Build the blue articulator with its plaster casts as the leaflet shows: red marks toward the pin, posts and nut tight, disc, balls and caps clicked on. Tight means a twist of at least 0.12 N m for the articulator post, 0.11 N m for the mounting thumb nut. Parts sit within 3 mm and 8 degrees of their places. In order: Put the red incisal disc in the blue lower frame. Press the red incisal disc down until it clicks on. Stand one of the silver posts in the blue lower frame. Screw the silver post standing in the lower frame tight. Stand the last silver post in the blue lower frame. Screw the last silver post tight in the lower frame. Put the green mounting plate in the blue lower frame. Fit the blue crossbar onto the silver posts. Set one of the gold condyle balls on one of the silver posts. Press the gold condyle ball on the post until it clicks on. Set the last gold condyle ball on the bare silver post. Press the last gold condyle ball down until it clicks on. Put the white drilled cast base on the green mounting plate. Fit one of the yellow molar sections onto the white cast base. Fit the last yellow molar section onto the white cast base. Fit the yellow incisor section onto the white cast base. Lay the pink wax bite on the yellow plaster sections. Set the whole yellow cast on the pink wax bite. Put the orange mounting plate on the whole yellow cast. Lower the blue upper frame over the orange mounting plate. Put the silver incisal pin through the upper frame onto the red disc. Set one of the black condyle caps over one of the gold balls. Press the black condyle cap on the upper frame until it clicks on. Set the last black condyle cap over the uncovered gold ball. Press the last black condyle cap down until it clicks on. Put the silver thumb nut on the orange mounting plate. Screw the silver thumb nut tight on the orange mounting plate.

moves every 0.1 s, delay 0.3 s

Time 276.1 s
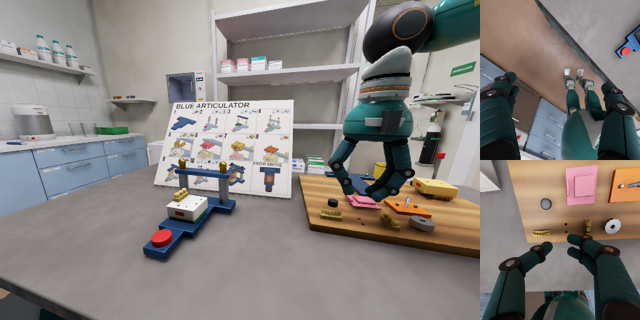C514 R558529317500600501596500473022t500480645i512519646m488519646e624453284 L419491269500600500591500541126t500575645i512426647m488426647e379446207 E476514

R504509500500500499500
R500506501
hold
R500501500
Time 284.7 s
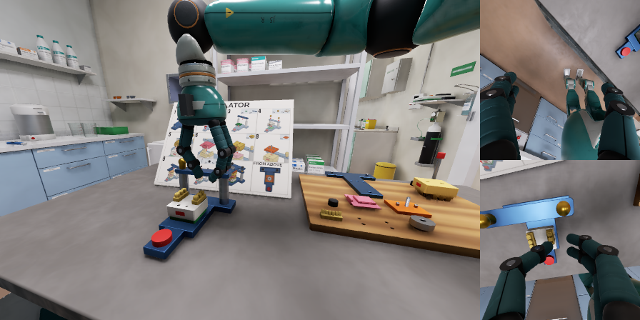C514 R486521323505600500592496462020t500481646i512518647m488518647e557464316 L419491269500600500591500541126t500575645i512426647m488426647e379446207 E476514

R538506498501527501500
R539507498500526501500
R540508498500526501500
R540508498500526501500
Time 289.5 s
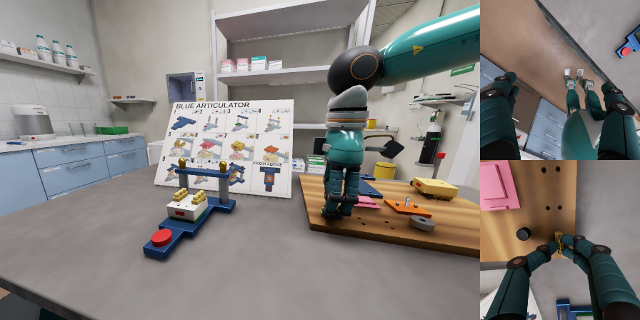C514 R546538320501600500474501403004t500489646i512510647m488510647e614461297 L419491269500600500591500541126t500575645i512426647m488426647e379446207 E476514

R452486499499501500500e461504527
R449490499
R449493499
R449492499
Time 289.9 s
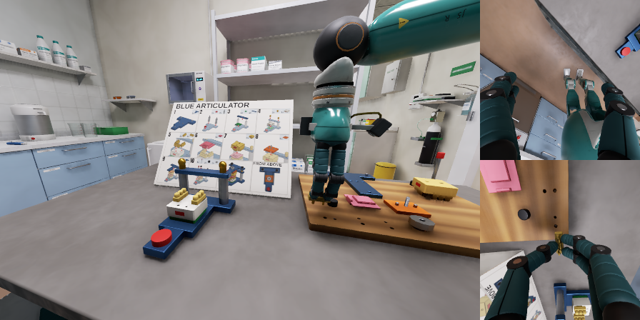C514 R536529320500600500474501403004t500489646i512509647m488510647e607459302 L419491269499600500591500541126t500575645i512426647m488426647e379446207 E476514

R449492499
R448492499
R448492499500501501500
R449492499
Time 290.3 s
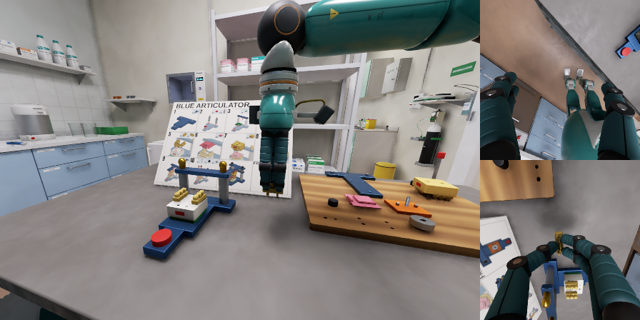C514 R513525319500600500473500404004t500489646i512509647m488510647e587462312 L419491269499600500591501541126t500575645i512426647m488426647e379446207 E476514

R449494499e450497502
R451498499499500500500
R464507499
R480517500
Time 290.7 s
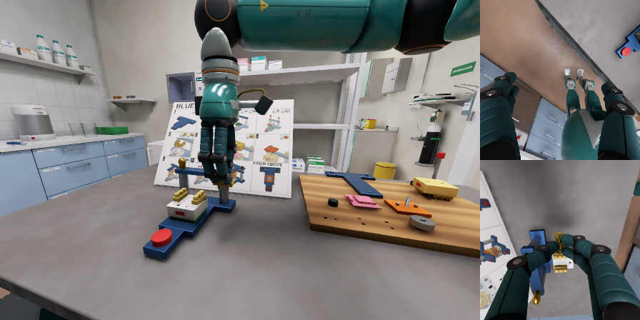C514 R490522319500600499472499404004t500489646i512509647m488510647e565463316 L419491269499600500591501541126t500575645i512426647m488426647e379446207 E476514

R492517501
R498511500
R500506500
R500503500
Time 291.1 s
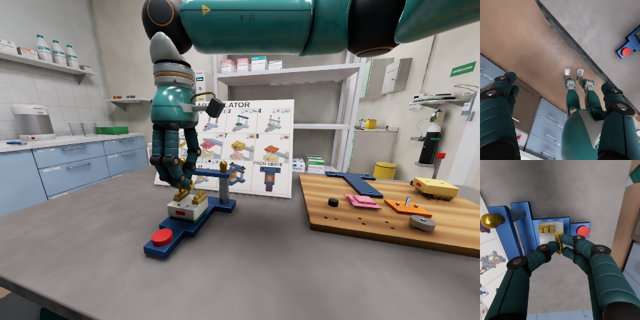C514 R474524318501600498472498404004t500489646i512509647m488510647e549465316 L419491269500600500591500541126t500575645i512426647m488426647e379446207 E476514

hold
hold
hold
hold
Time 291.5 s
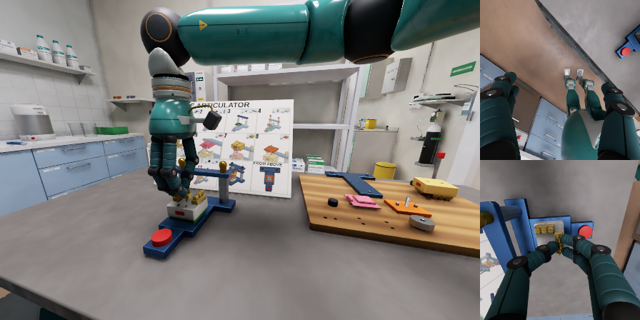C514 R473528318500600498472498404004t500489646i512509647m488510647e548466316 L419491269500600500591500541126t500575645i512426647m488426647e379446207 E476514

hold
R500502500500501500500
R500504500499501500500
R500505500498501500500
R500504500
R500503500
R500503500
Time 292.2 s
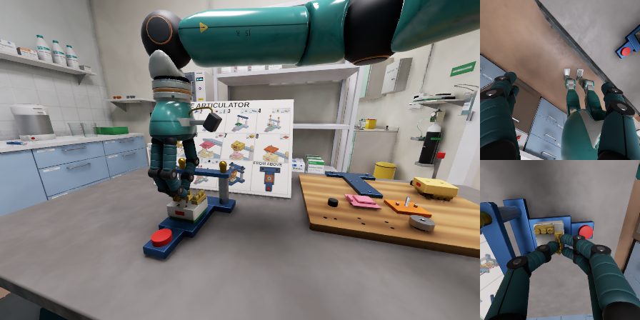C514 R473529318500600498471498404004t500489646i512509647m488510647e548467316 L419491269500600500591500541126t500575645i512426647m488426647e379446207 E476514

R500503500
R500504500
R500505500
R500504500
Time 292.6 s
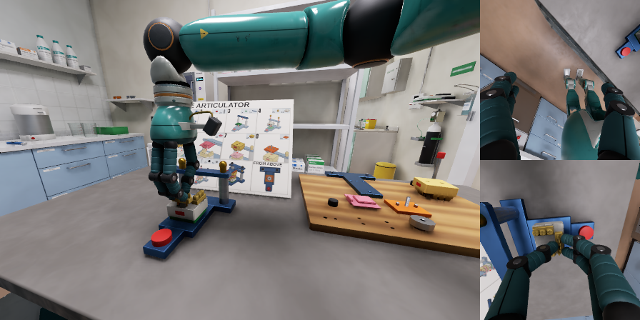C514 R473530318500600496470497405004t500489646i512509647m488510647e548468316 L419491269500600500591500541126t500575645i512426647m488426647e379446207 E476514

R500502500
R500501500
hold
hold
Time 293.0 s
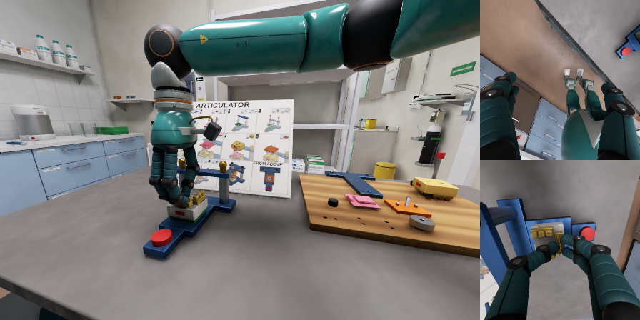C514 R473532318500600496470497405004t500489646i512509647m488510647e548469316 L419491269500600500591500541126t500575645i512426647m488426647e379446207 E476514

Rt500503499i500497499m500497499
Rt500500501i500499500m500499500
Rt500498500i500502500m500502500
R500500500t500497500i500503500m500503500
R500498500t500496499i500504500m500504500
R500496500i500504500m500504500
R500492500i500504500
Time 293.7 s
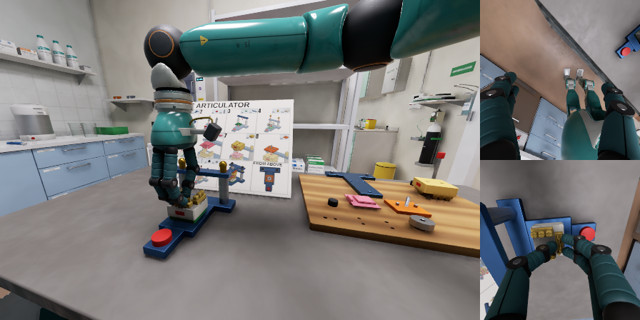C514 R473532318500600496471497405007t500487646i512511647m488511647e548469316 L419491269500600500591500541126t500575645i512426647m488426647e379446207 E476514

R501487500
R500479500i500501500
R500473500
R500477500
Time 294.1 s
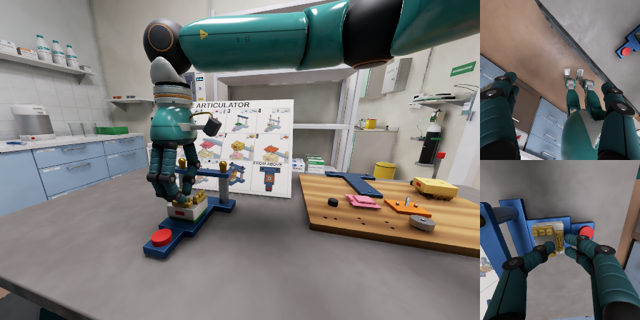C514 R473530318500600496471497405014t500483645i512515647m488515647e548468316 L419491269500600500591500541126t500575645i512426647m488426647e379446207 E476514

R500487500
R500495500
hold
hold
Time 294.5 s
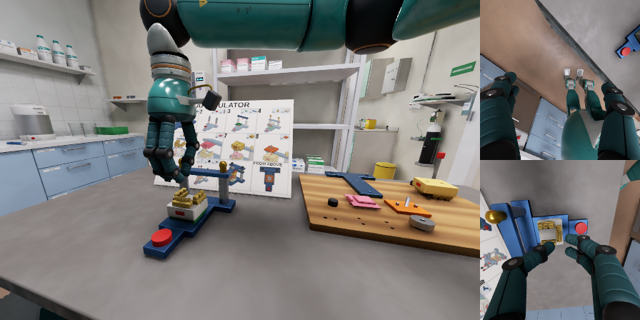C514 R473520318500600497470497405015t500483645i512516647m488515647e548463316 L419491269500600500591500541126t500575645i512426647m488426647e379446207 E476514

Rt500497501i500503500m500503500
Rt500483505i500516504m500517504
Rt500462505i500534504m500534504
Rt500454501i500549500m500549500
Rt500461496i500539497m500539497
